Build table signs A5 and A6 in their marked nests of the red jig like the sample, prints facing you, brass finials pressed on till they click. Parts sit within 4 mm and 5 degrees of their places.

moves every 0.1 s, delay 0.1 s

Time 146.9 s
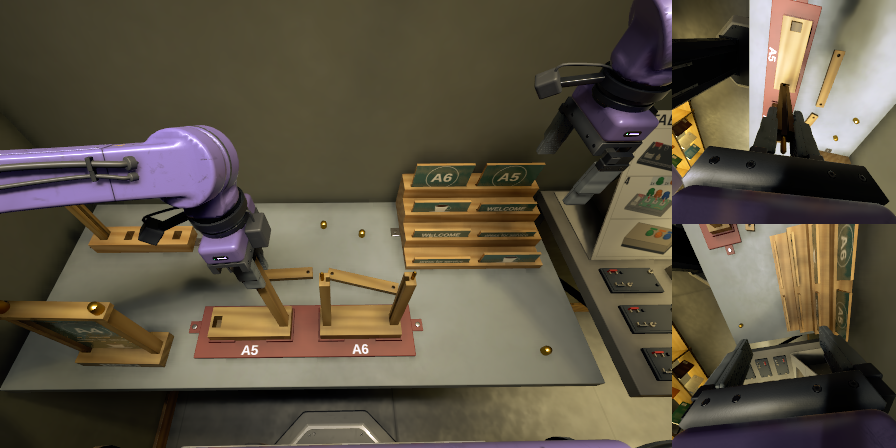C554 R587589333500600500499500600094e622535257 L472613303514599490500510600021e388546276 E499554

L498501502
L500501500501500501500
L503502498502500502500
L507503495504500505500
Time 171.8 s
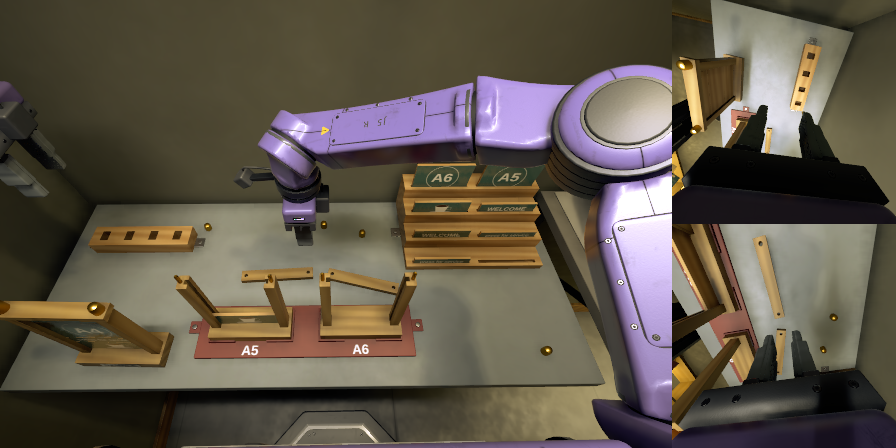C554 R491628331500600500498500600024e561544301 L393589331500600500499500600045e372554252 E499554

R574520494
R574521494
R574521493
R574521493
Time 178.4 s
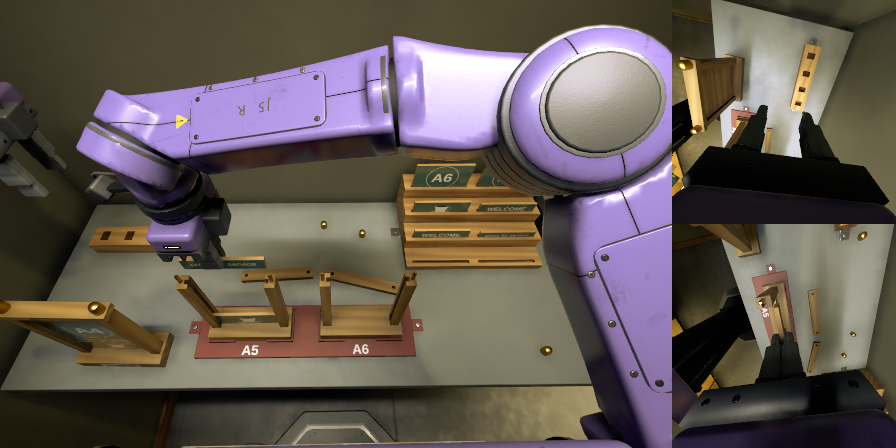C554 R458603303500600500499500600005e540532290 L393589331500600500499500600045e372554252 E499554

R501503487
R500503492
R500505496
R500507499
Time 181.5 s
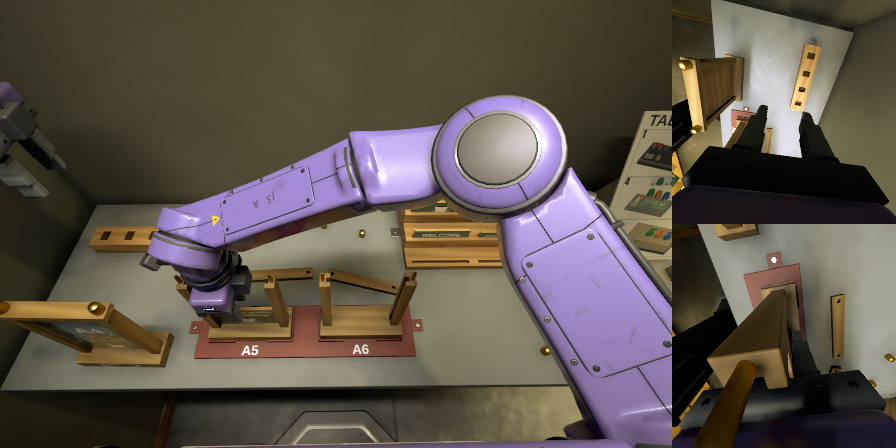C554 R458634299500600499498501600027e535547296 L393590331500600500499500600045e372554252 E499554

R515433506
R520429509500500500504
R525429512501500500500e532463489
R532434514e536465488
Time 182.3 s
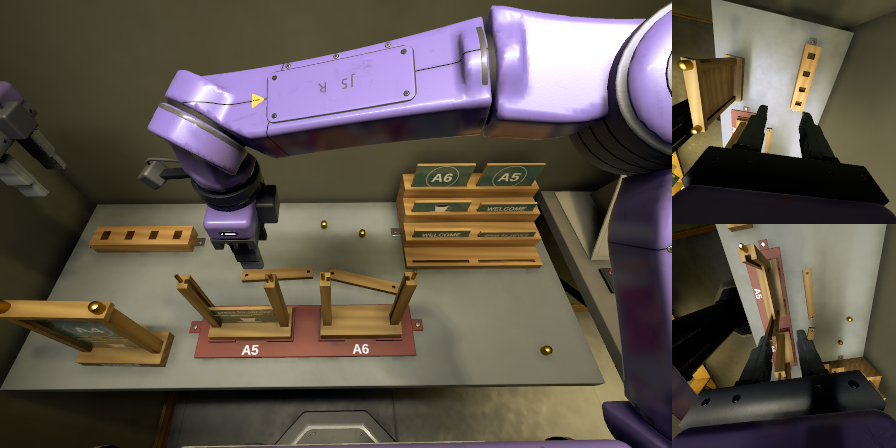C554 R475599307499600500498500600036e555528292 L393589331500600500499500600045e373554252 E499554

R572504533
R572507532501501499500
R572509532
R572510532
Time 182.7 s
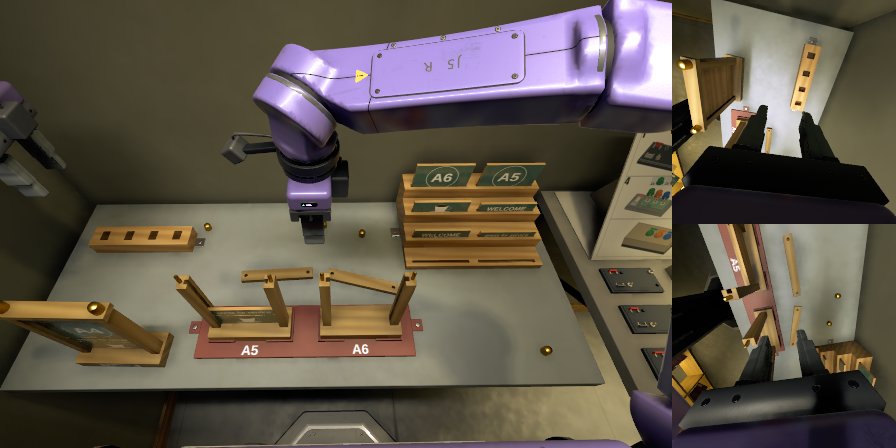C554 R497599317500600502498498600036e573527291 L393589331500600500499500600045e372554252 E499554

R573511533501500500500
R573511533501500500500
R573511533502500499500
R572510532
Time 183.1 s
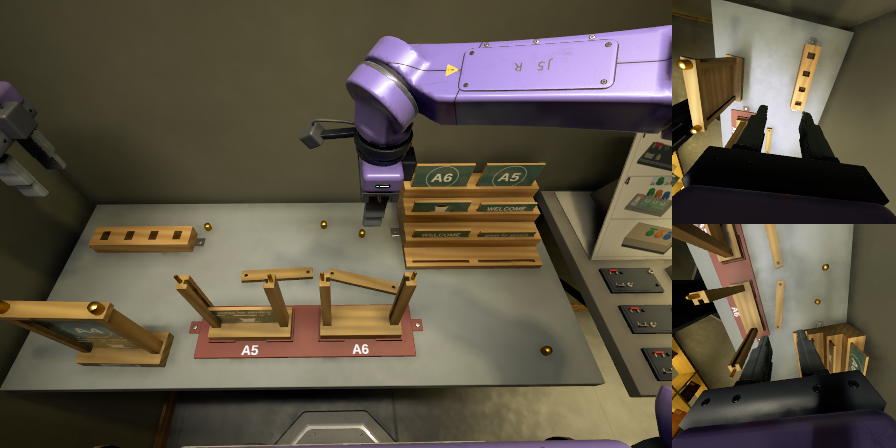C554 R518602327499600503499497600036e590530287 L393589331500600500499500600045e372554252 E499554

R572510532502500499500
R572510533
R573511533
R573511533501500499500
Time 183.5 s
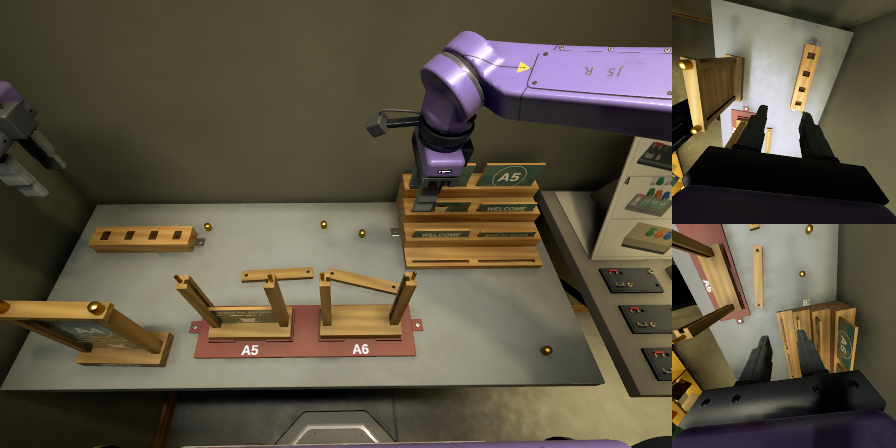C554 R540605336499600505498495600036e603534282 L393589331500600500499500600045e372554252 E499554

R573511533501500499500
R572510533502501499500
R572510533
R572511532
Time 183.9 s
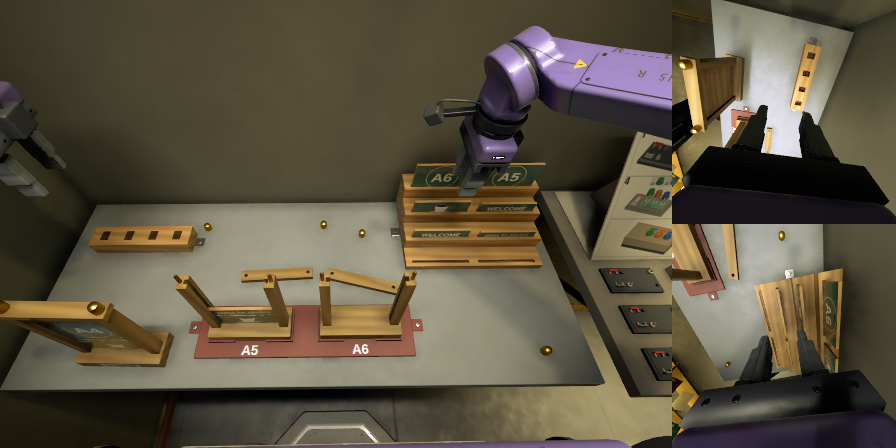C554 R561608347499600506499494600036e611538278 L393589331500600500499500600045e372554252 E499554

R572511532502500499500
R570510531
R561508527
R549507522
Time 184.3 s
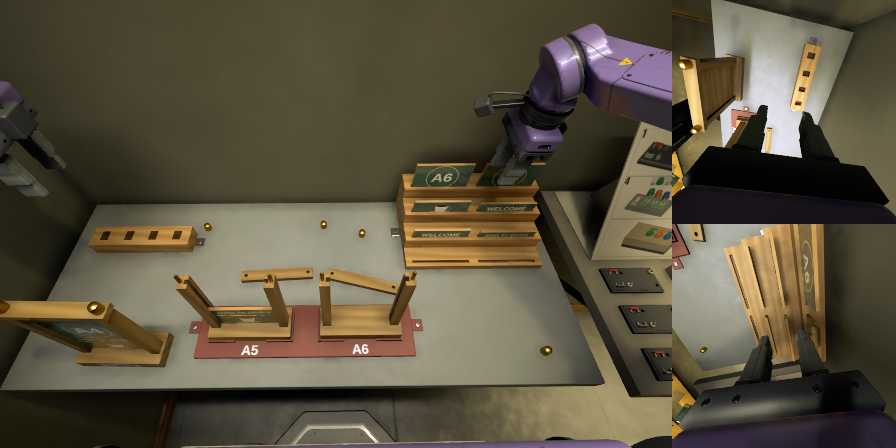C554 R583611356499600507499493600036e615542276 L393589331500600500499500600045e372554252 E499554

R532505514
R518502508
hold
hold
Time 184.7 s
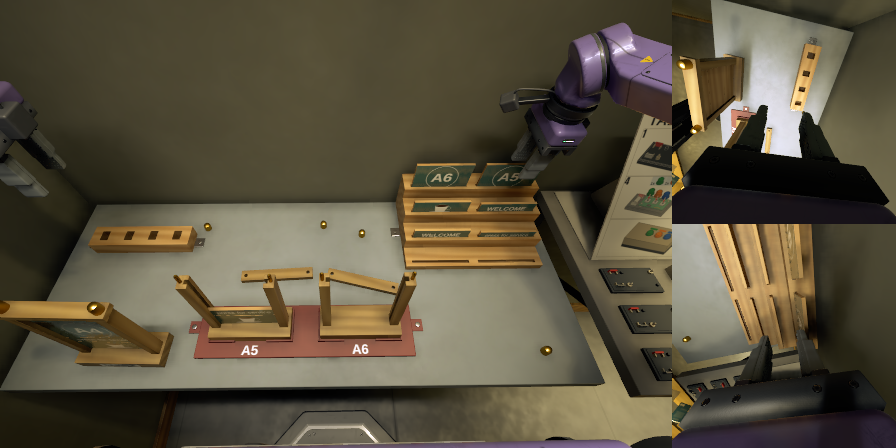C554 R593613361500600508499492600036e615544277 L393589331500600500499500600045e372554252 E499554

hold
hold
R499503511
R498507520501501500500
R498513525
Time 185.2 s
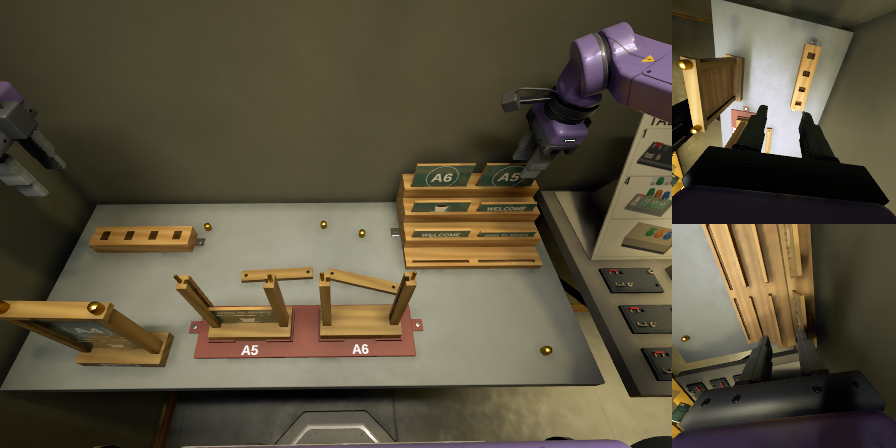C554 R593613361500600508499492600036e615545277 L393589331500600500499500600045e372554252 E499554

R499518522
R500521515
R500521508500500500500
R500516503
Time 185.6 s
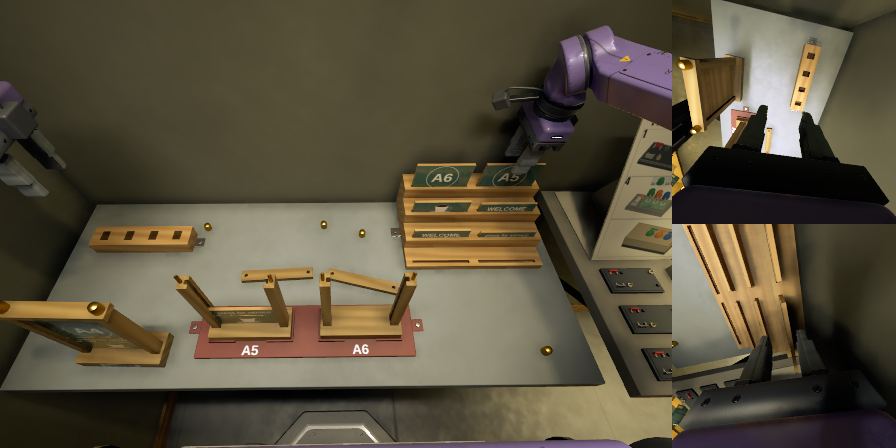C554 R593617368500600508500492600036e611547283 L393589331500600500499500600045e372554252 E499554

R500511501
hold
hold
hold
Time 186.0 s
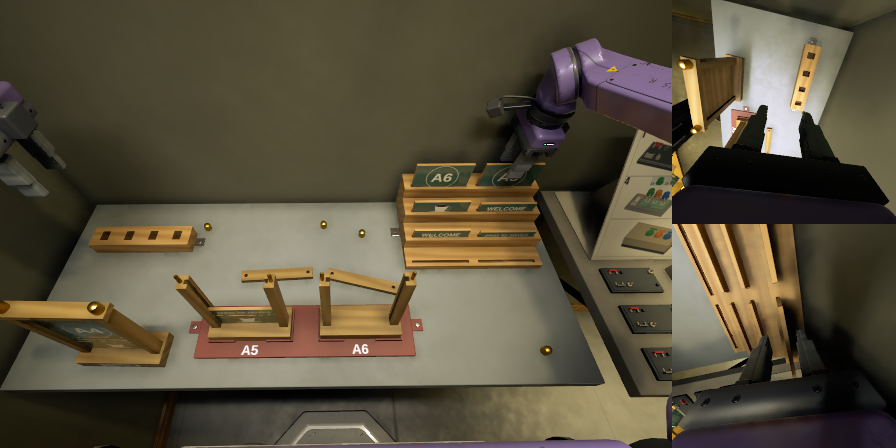C554 R593621369500600508500492600036e610549284 L393589331500600500499500600045e372554252 E499554

R500500500500500500464
hold
hold
hold
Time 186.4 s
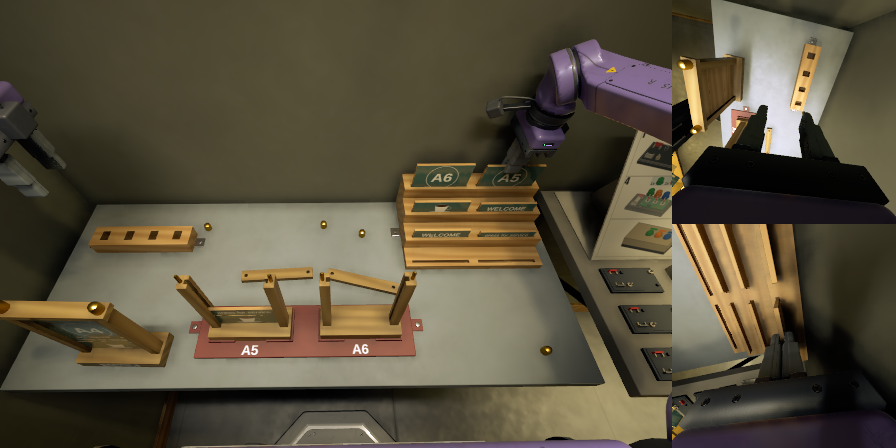C554 R593622369500600508500492600005e610549284 L393589331500600500499500600045e372554252 E499554

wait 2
R499487498
R498472497
R493454495
R486444492
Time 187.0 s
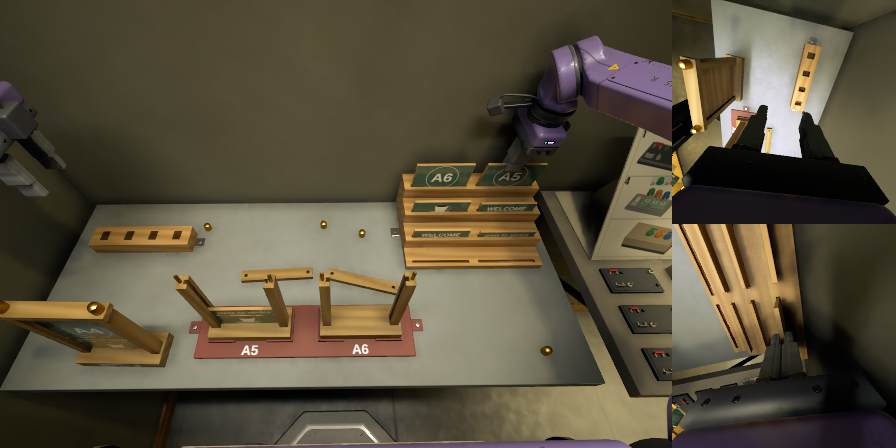C554 R593619369500600508500492600005e610548284 L393589331500600500499500600045e372554252 E499554

R473444487
R459451481499500500500
R446464474
R437476470498500500500
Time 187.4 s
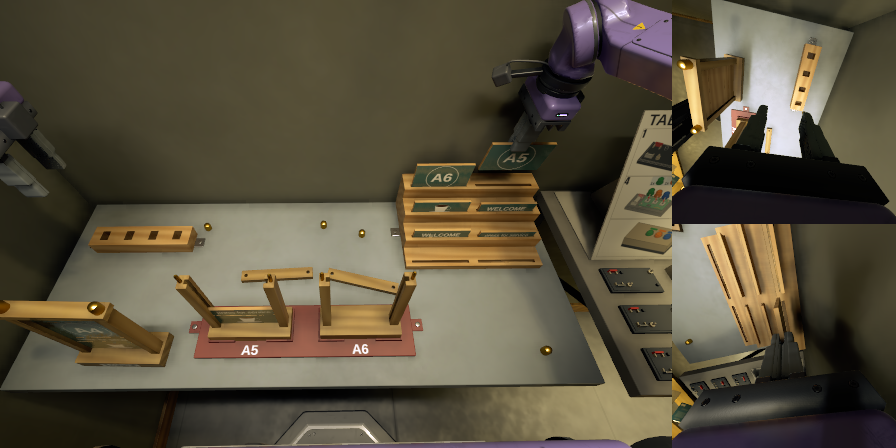C554 R586603366500600508500492600005e609541281 L393589331500600500499500600045e372554252 E499554

R431486468e488481497
R429491467498500500500
R428494466
R428494466
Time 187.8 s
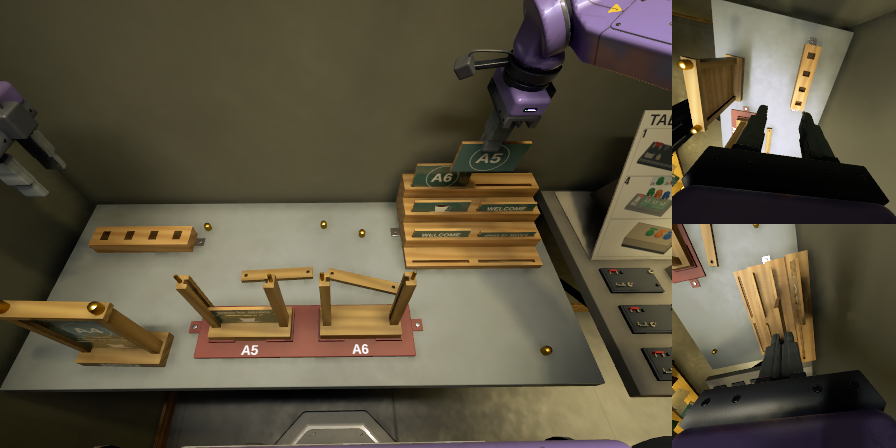C554 R567596357501600507500493600005e606535279 L393589331500600500499500600045e372554252 E499554

R428495466498500501500
R428494466
R427494466
R428494466
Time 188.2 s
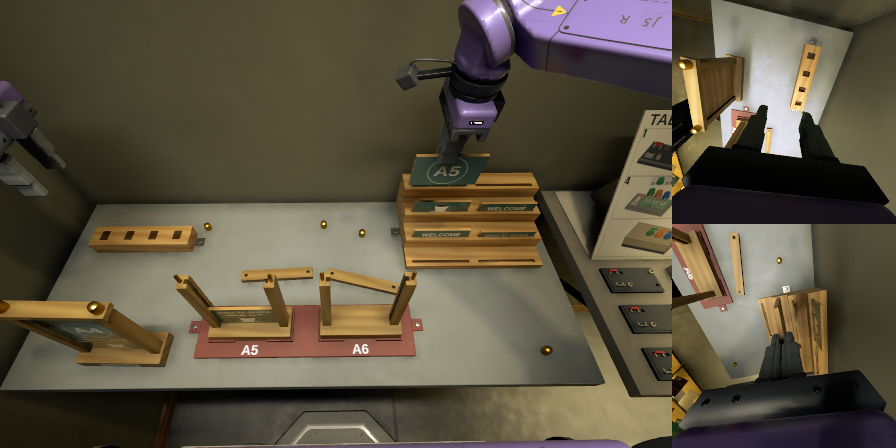C554 R545595347500600506500494600005e600530281 L393589331500600500499500600045e372554252 E499554

R427495466499500500500
R428495466498500500500
R428495466
R428495467
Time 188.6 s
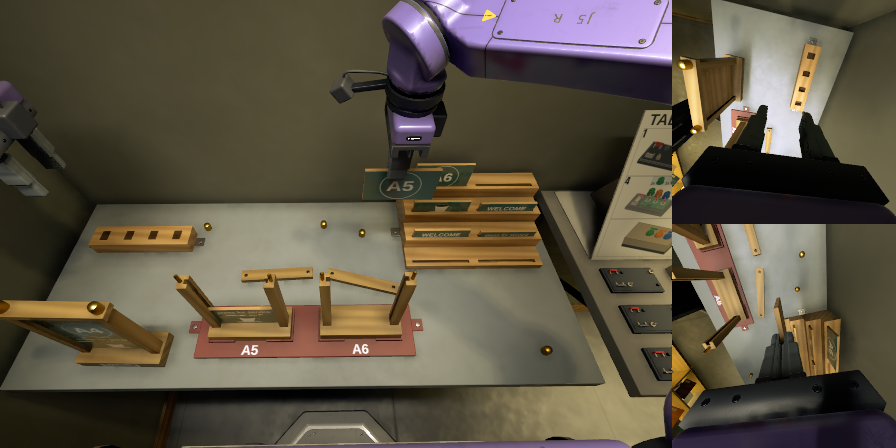C554 R523593336501600505500495600005e590527285 L393589331500600500499500600045e372554252 E499554

R428495467499499501500
R428495466499499501500
R428494466
R428494466498500501500
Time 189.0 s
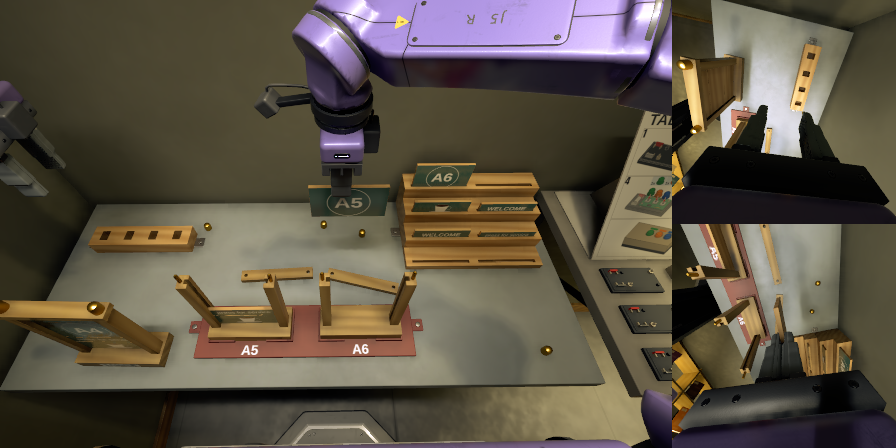C554 R501591326501600503499497600005e576525288 L393589331500600500499500600045e372554252 E499554

R427494467e441499500
R427495467e439500497
R428495467499500501500e437502493
R431496467499500501500
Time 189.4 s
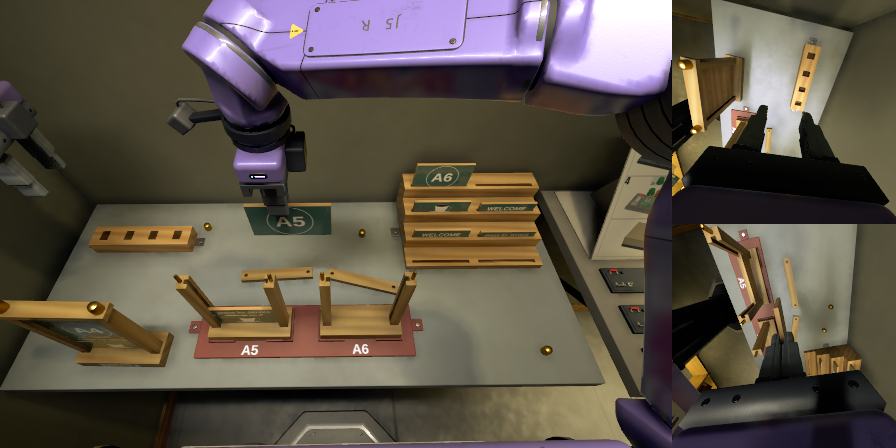C554 R479590316501600501499499600005e558524289 L393589331500600500499500600045e372554252 E499554

R444500468
R460505471
R478507479
R490505488
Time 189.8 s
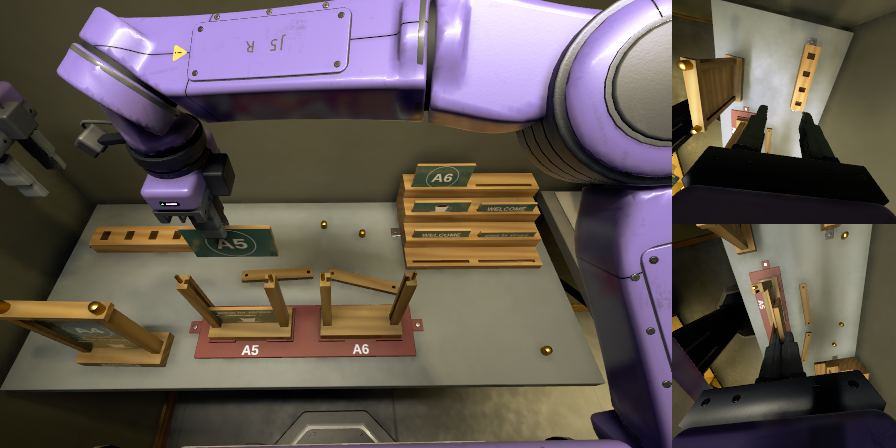C554 R461589306501600500499500600005e542526287 L393589331500600500499500600045e373554252 E499554

hold
hold
hold
hold
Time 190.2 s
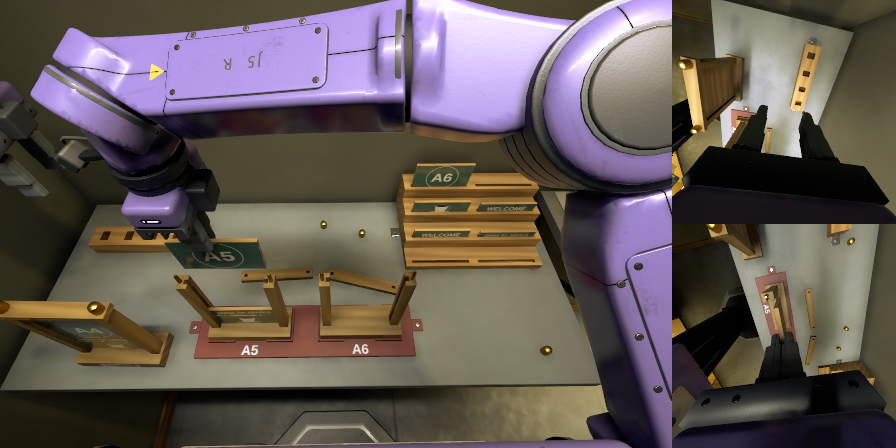C554 R458591303500600500499500600005e540527286 L393589331500600500499500600045e372554252 E499554

R500501494
R501502488499499500500
R501502485
R501502488
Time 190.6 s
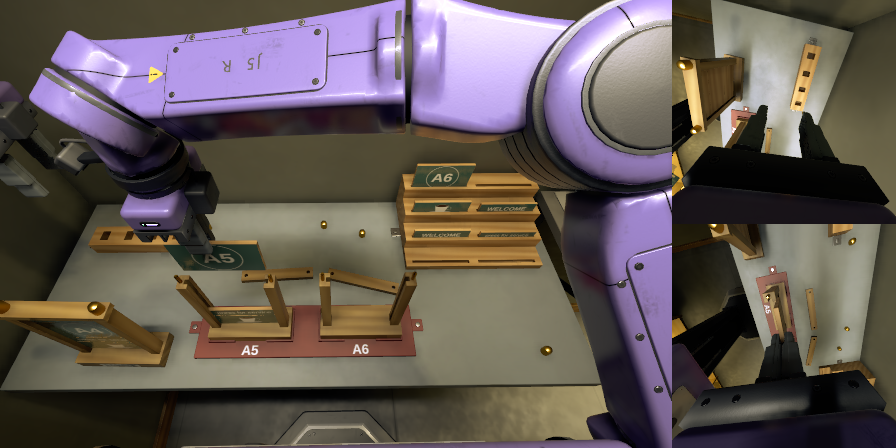C554 R458591302500600500499500600005e540527286 L393589331500600500499500600045e372554252 E499554

R501503492
R500505496
R500507499
R500509500
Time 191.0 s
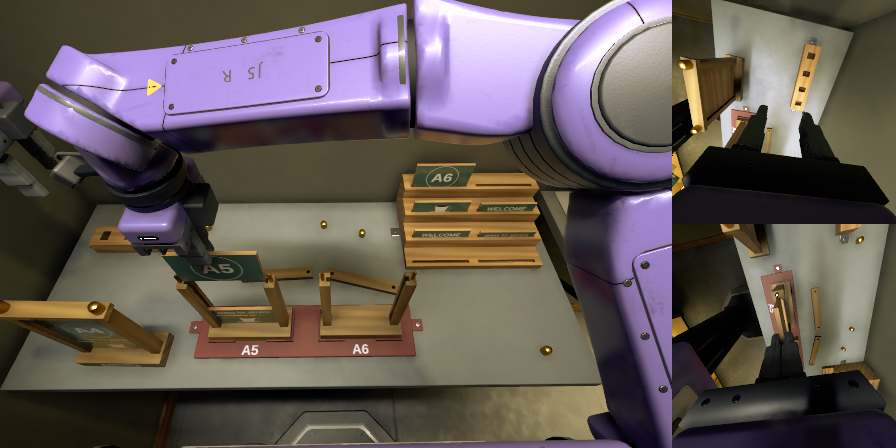C554 R458592299500600500499500600005e540526286 L393589331500600500499500600045e372554252 E499554

hold
hold
hold
hold
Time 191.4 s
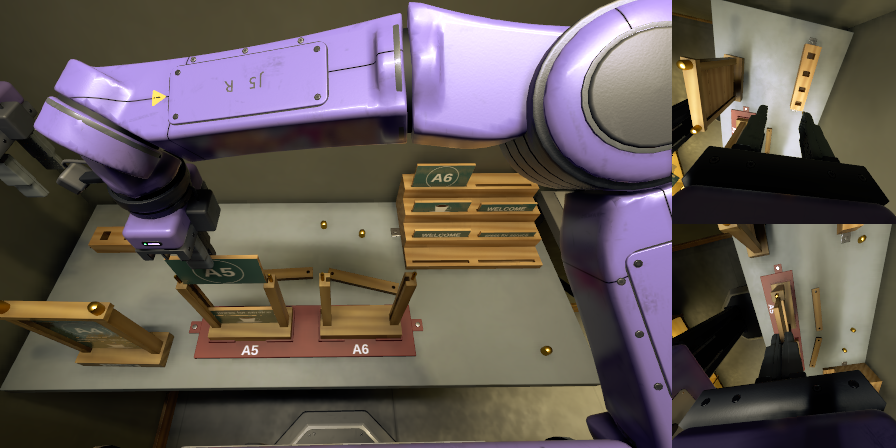C554 R458594299500600500499500600005e540527287 L393589331500600500499500600045e372554252 E499554

hold
R501513500
R501526500
R501544500
R500553500
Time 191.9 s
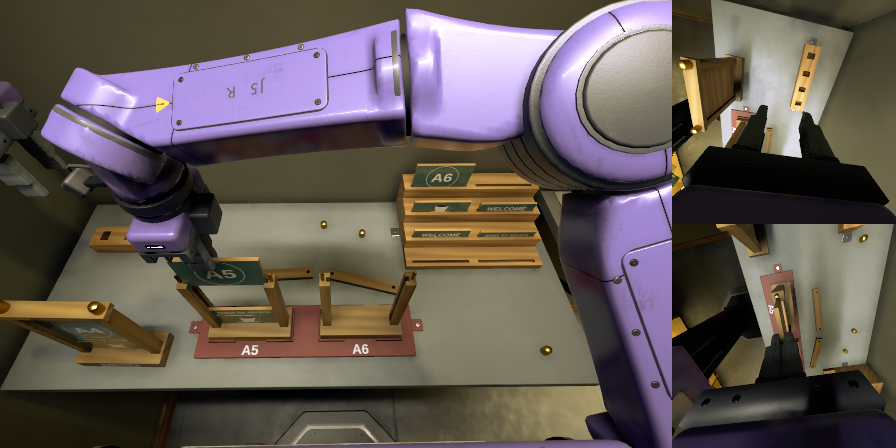C554 R458597299500600499499501600005e540528288 L393589331500600500499500600045e372554252 E499554

R500554499e492520510
R500549499
R500538499
R501528500
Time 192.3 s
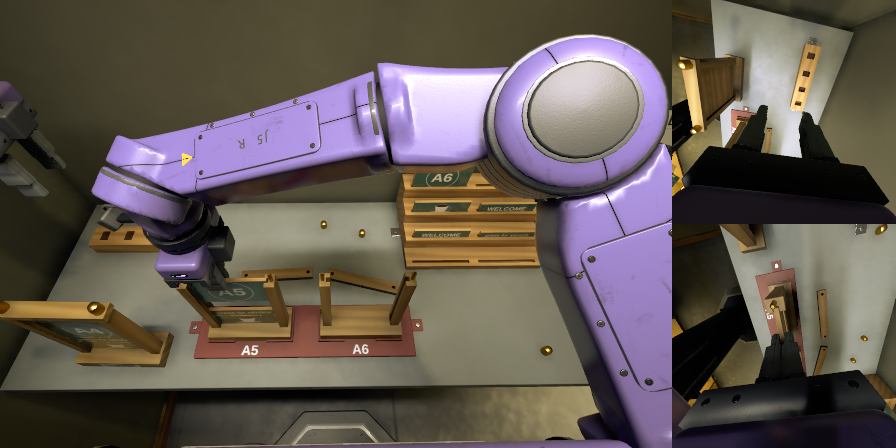C554 R458613299500600499499501600005e538534291 L393589331500600500499500600045e372554252 E499554

R501517500
R500509500500500500519
R500504500
hold
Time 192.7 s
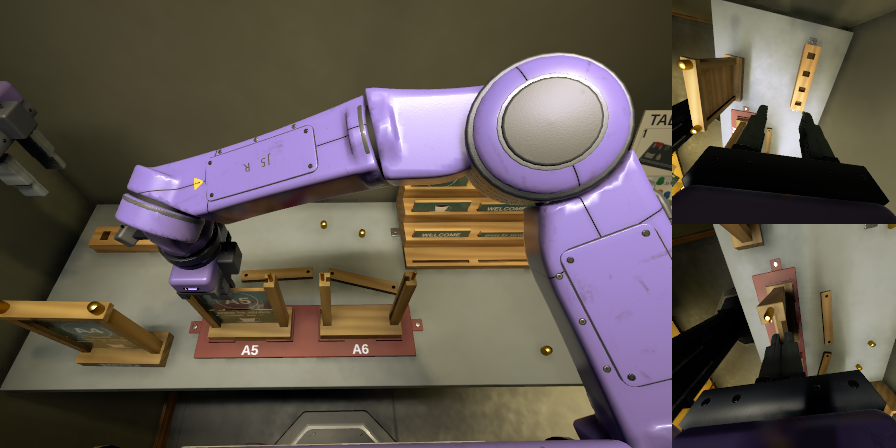C554 R458620299500600499499501600013e537537292 L393589331500600500499500600045e372554252 E499554

hold
hold
hold
R502485500
R505470502
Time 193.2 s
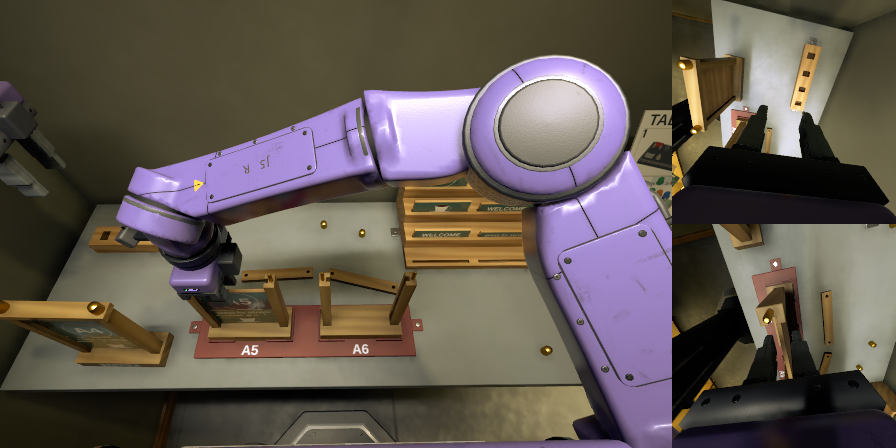C554 R458620299500600499499501600024e537538293 L393589331500600500499500600045e372554252 E499554

R515454506
R526446510
R541449515
R552457520
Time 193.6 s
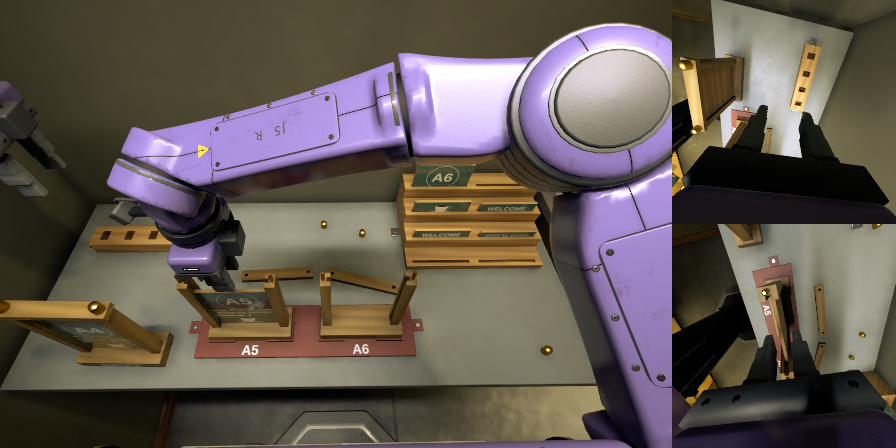C554 R463607301500600500499500600024e542533292 L393589331500600500499500600045e373554252 E499554

R561471523e557480497
R566484526
R569499526
R569511527
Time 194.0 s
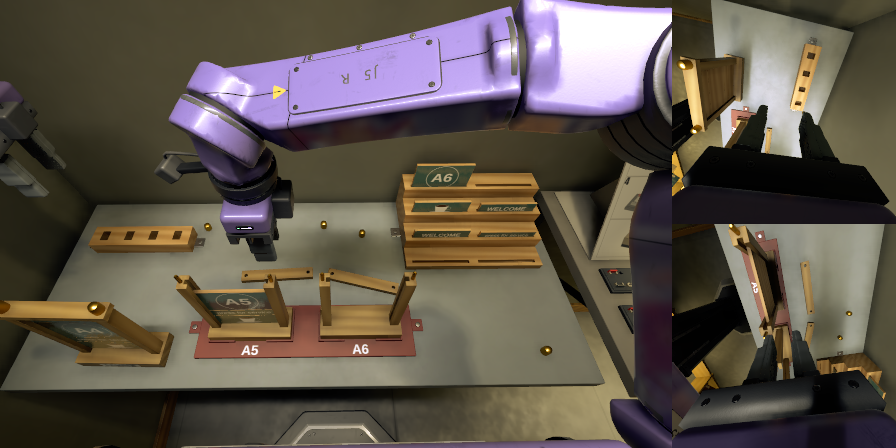C554 R480599308500600500499500600024e558526291 L393589331500600500499500600045e372554252 E499554

R568523526
R566530526
R565535525
R564537524
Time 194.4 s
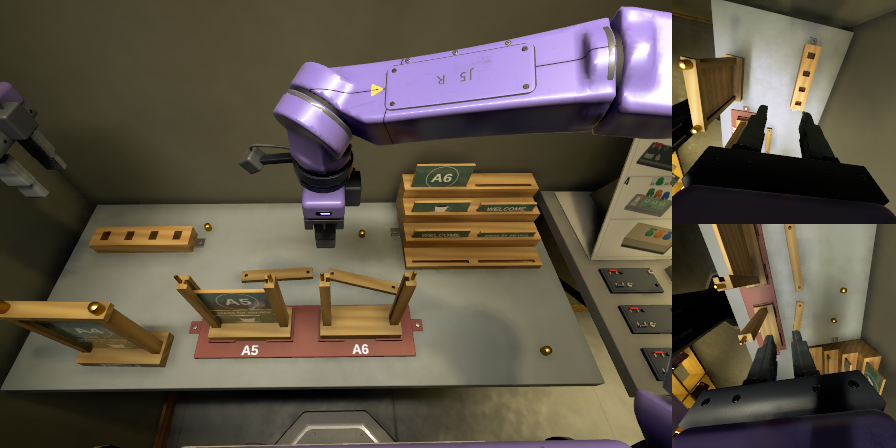C554 R500605316500600500499500600024e576528291 L393589331500600500499500600045e372554252 E499554

R563537524
R563537524
R563537524
R563537524
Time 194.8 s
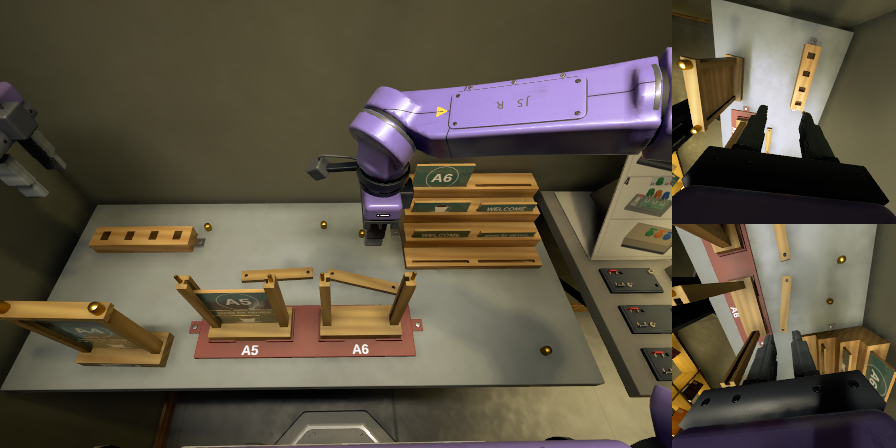C554 R520616323500600499499501600024e590533290 L393589331500600500499500600045e372554252 E499554

R563537524
R563536524e531517489
R563536524e528517489
R560535523
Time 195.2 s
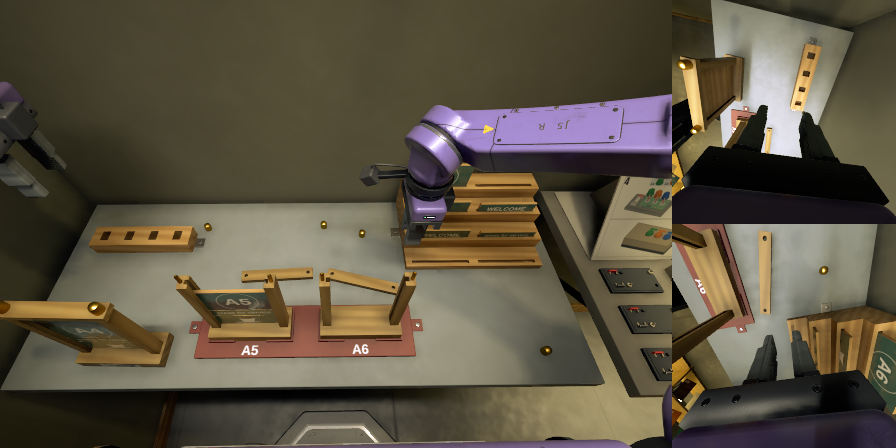C554 R539627331500600499499501600024e601539287 L393589331500600500499500600045e372554252 E499554

R553530520
R543525516
R528516510
hold
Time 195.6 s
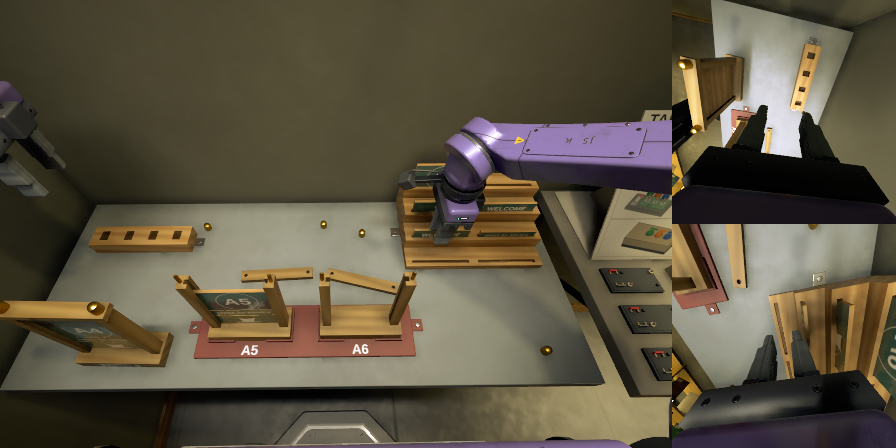C554 R554636337500600499499501600024e608544284 L393589331500600500499500600045e372554252 E499554

hold
hold
hold
hold
R500502511501501500500
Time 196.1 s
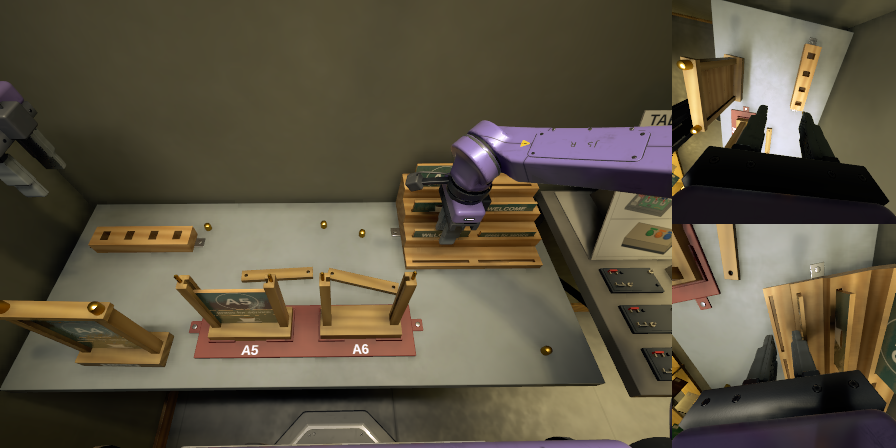C554 R557638338500600499499501600024e609545284 L393589331500600500499500600045e372554252 E499554

R499505521
R499511526
R499517523
R500521515
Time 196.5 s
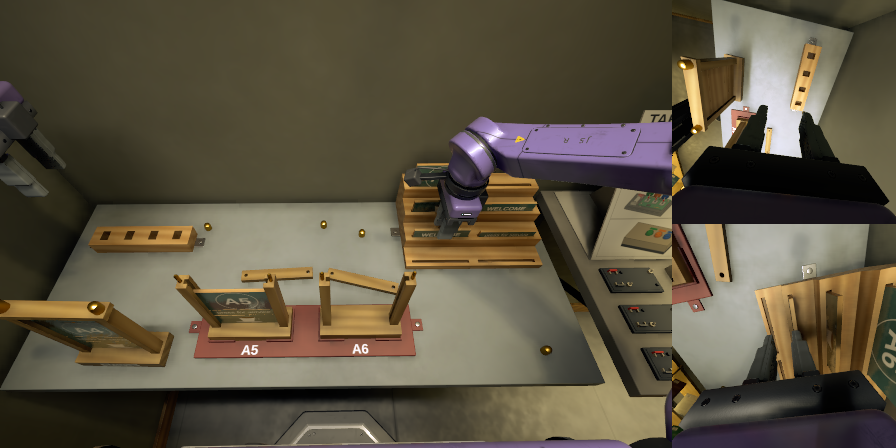C554 R557639342500600500499500600024e607546286 L393589331500600500499500600045e372554252 E499554

R500522507
R500517503
hold
R500505500
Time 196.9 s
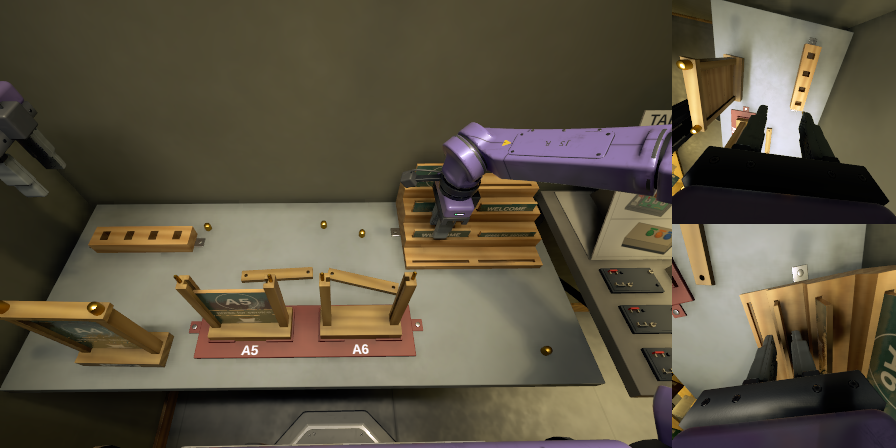C554 R557645346500600500500500600024e604550289 L393589331500600500499500600045e372554252 E499554

hold
hold
R500500500500500500476
hold
hold
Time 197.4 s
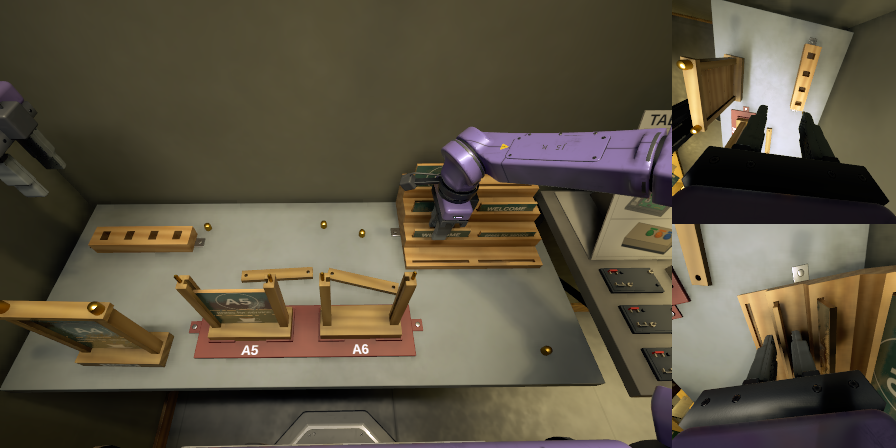C554 R557646346500600500499500600024e604551290 L393589331500600500499500600045e372554252 E499554

hold
hold
hold
hold
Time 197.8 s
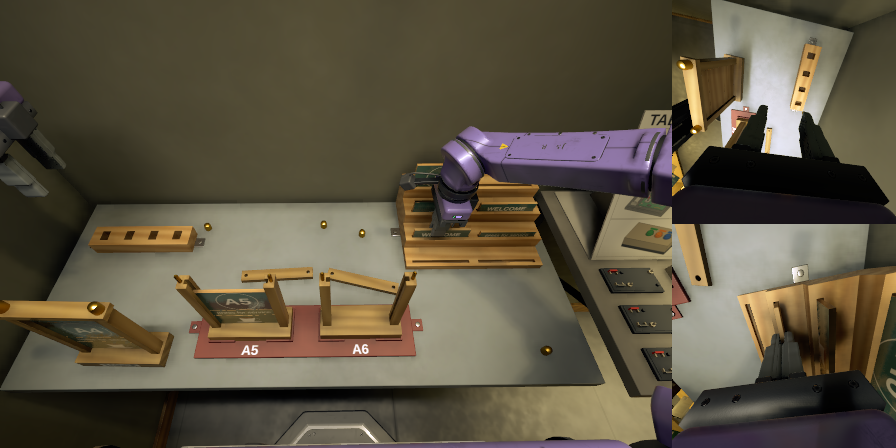C554 R557646346500600500499500600005e604551290 L393589331500600500499500600045e372554252 E499554

hold
R498488499
R494477497
R481469492
R465470485
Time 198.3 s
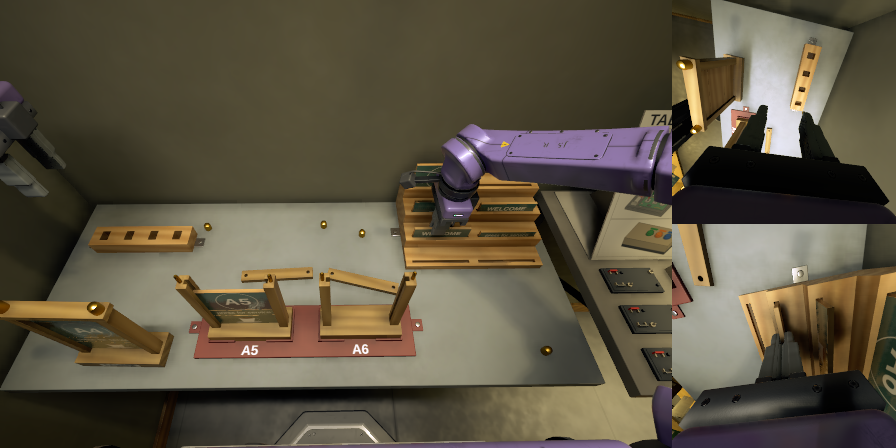C554 R556644346500600500499500600005e604549289 L393589331500600500499500600045e372554252 E499554

R451471480
R442473477
R438473475
R437473474
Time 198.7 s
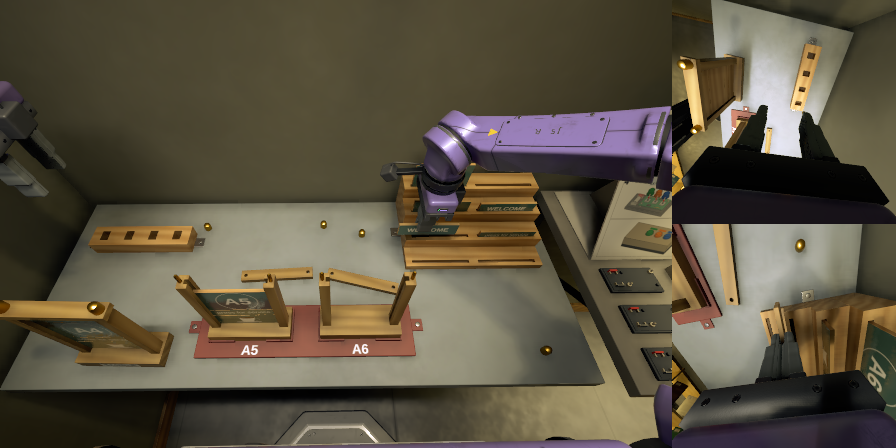C554 R544635341500600500499500600005e600544290 L393589331500600500499500600045e372554252 E499554

R437473473
R437473474
R436473474
R436473474
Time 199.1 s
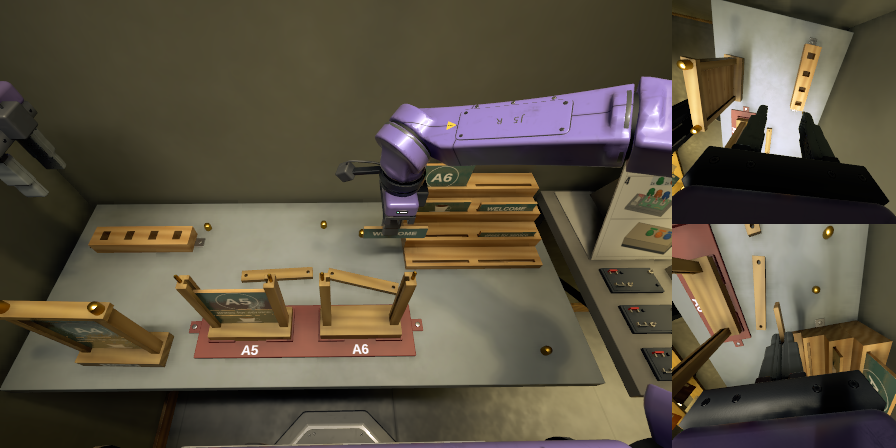C554 R525627333501600500500500600005e591539293 L393589331500600500499500600045e372554252 E499554

R436472474
R437473474
R436473474e454487502
R437473474e452488500
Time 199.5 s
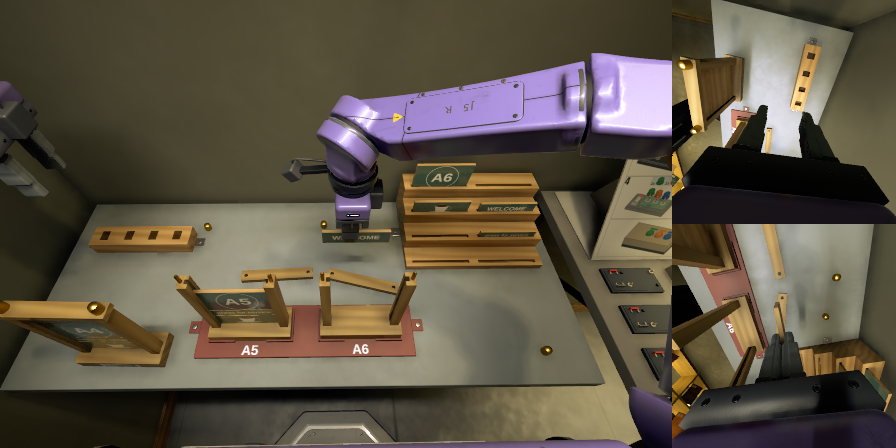C554 R505618326501600500500500600005e578535295 L393589331500600500499500600045e372554252 E499554

R436473474e450489498
R436472474e450491496
R436473474e449493493
R437473474
